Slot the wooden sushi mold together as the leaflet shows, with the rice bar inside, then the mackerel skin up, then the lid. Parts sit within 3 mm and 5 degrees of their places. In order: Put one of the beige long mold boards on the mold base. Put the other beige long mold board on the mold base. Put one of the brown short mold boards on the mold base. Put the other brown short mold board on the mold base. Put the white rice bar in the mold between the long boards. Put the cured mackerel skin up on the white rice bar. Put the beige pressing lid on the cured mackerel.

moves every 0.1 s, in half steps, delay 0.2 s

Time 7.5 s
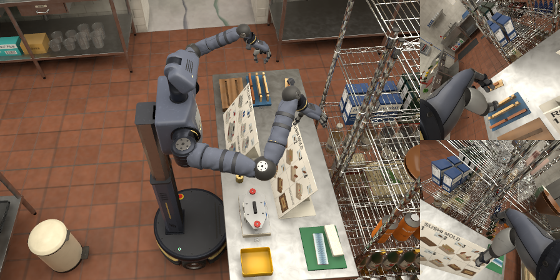C553 R594817512500600500600500503096t515488623i521606624m504606625r487607622l472604602e538801444 L558855657500600500400500496027t515475624i524433625m506433625r490460566l479460560e462840662

L524586548t501491498i499505499m500505499r500499498l500500498
L524586548500498498500t500499500i500499500m501500500r500499500l500501500
L524584548
L524584548l500500501
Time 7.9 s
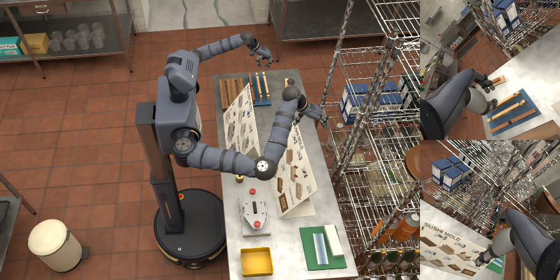C553 R594817512500600500600500503096t515488623i521606624m504606625r487607622l472604602e538801444 L563872666500600500400500496018t516469623i523437625m506436625r491460565l479460559e463845660

L522586544m500499500
L520586538
L517584531
L514580525
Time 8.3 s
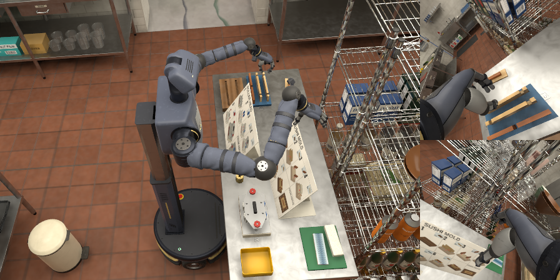C553 R594817512500600500600500503096t515488623i521606624m504606625r487607622l472604602e538801444 L568894677500600499400500495025t515473624i524433625m507433625r491459566l479461560e469852655

L510576517
L505568512
L503552506
L502534502
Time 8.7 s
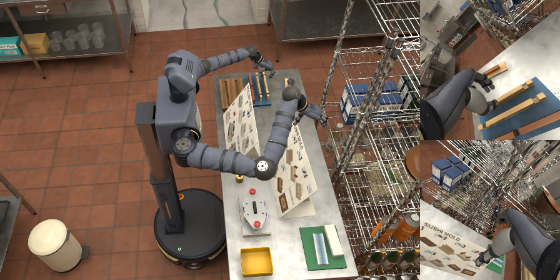C553 R594817512500600500600500503096t515488623i521606624m504606625r487607622l472604602e538801444 L570909681500600499400500495025t515473624i524433625m507433625r491459566l479461560e474857651

hold
L500502500
hold
hold
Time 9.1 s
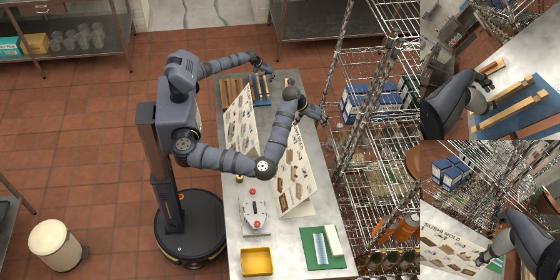C553 R594817512500600500600500503096t515488623i521606624m504606625r487607622l472604602e538801444 L571915682500600500400500495025t515473624i524433625m507433625r491459566l479461560e476859649

L500512500500500502500t500499500
L500526498t500494499i500502500m500503500r500500499l500500499
L500534498t500498500i500503500r500501500l501500500
L500534500t500494499m500503499
L500530498t500501500m500501500
